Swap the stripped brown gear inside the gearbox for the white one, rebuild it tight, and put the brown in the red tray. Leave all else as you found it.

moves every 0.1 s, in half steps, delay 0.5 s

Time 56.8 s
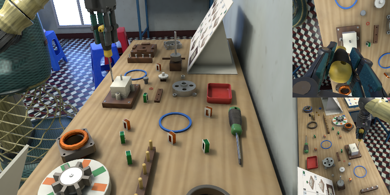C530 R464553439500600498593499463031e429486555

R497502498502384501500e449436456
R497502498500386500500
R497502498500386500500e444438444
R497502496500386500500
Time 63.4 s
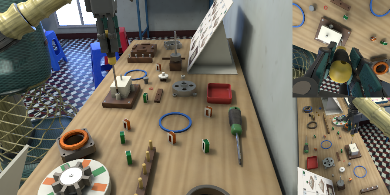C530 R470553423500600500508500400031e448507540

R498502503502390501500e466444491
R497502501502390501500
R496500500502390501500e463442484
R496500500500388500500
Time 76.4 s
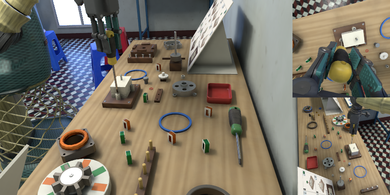C530 R468553423502600499548500588031e425471533

R503502499503386499500e439448429
R501502498504386500500
R503502499503386502500e437460419
R500496500502414501500
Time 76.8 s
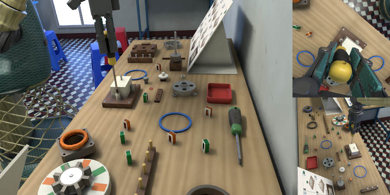C530 R468553422502600499465501594031e413459523

R499488502502464501500
R499484502502524501500e514506517
R497488501502576501500e546526553
R499496502500606500500e562538569
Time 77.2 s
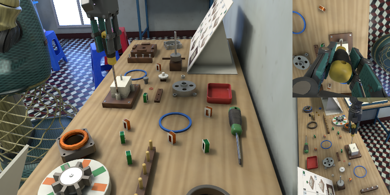C530 R469553422502600500406502534031e400448508

R499498502500614500500e566546571
R496498503500614500500
R498498503502614501500e563556560
R500498504502614501500
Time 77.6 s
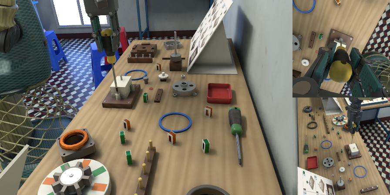C530 R469551422502600501403501524031e400449510

R501500503499614502500e560564552
R501498503499616502500e560566549
R502498505500616500500e556564540
R501500503500614500500e551564533
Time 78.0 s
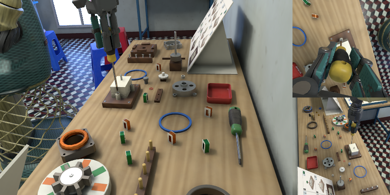C530 R468551422503600501454501589031e414459524

R501500503500614500500e549564527
R503500502502614501500e546564521
R503500502501612498500
R503500499501608498500e538560514
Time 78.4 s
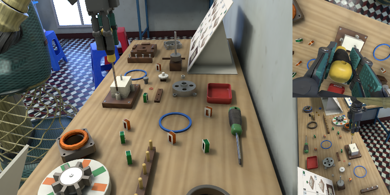C530 R468550423502600499537500593031e426473534

R502498501500608500500
R503500502502610501500e536558506
R503500499502610501500
R503500499500610500500e532556500
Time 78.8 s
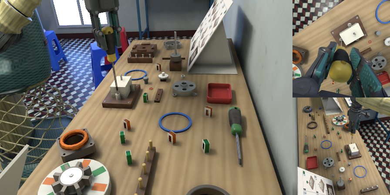C530 R469551423501600499594499533031e435486539

R503498499500608500500e530556499
R503500499500608500500
R499500497501610498500e524546493
R499498497501602498500
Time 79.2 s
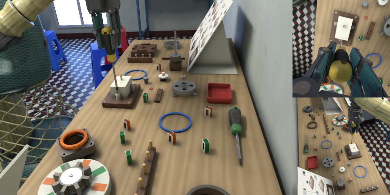C530 R470551423501600499589499454031e443498541

R500500500500564500500e514530496
hold
hold
hold
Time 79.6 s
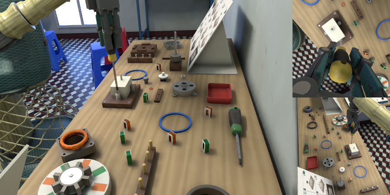C530 R470551423500600499527499404031e449509540

R497508501500494500500
R499516502500482500500
R499512502500446500500e493484505
R498502503500412500500e484466505
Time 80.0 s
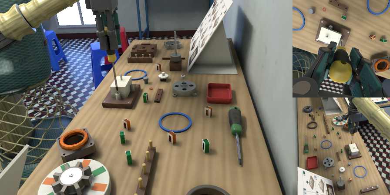C530 R470551423500600500489500401031e451513540

R498498503500396500500e478456506
R498498503500392500500
R496498503500390500500e474448502
R496498503500390500500
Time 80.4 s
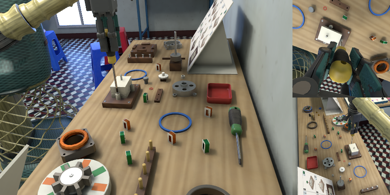C530 R470553423500600500500500400031e450512540

R496498503500390500500e470448497
R496498503500390500500
R496498500500390500500e466442491
R496498500502390501500
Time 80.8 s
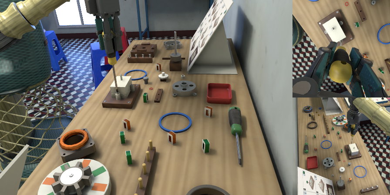C530 R470553423500600499570499429031e445502541

R496500500502390501500e462440481
R496500500500388500500e460442478
R497500498500386500500e456440471
R497500498502386501500
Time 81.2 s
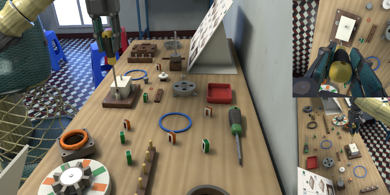C530 R469553424501600498600499503031e438490541

R497500496502386501500e450436458
R497500496502386501500e451440457
R499500497502386501500
R499500497502384501500e443440446
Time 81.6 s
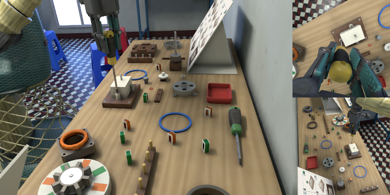C530 R469553423502600498565500576031e429477536

R499500497503384499500
R501502498503386499500e440448435
R503502499502386501500
R504502500502386501500e439456425
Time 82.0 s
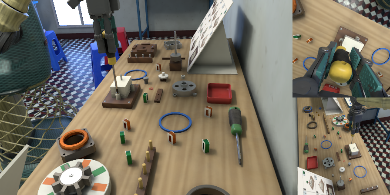C530 R468553423502600499486501599031e418463527

R502496501503414502500
R498488499504466500500
R497482501502524501500e510506515
R496486503500576500500e543528554
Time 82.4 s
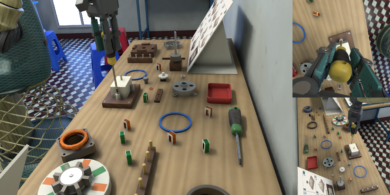C530 R468553422502600500416502554031e405452514

R498496503500606500500e560542570
R499500502500614500500
R497500501500614500500e564552563
R498498503500614500500
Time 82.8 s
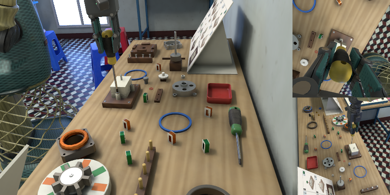C530 R469551422501600501401501511031e400448508

R500498504500614500500e561562555
R500498504502614501500
R501500503502616501500e557564541
R501498503502614501500e557566538
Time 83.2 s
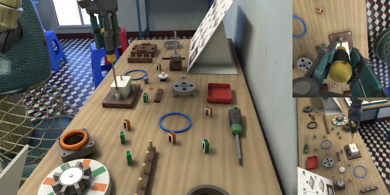C530 R468551422502600501436501577031e412458522

R503500504500614500500
R503500504500614500500e546564528
R501498503502614501500
R503500502502612501500e541562516
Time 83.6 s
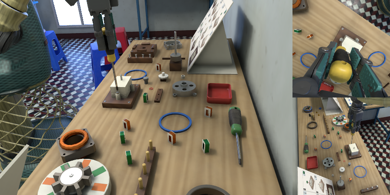C530 R468550423503600500516499599031e424471533

R502500501500610500500e541564513
R503500502500608500500
R503498502500608500500e532554504
R503498499500610500500e532558500
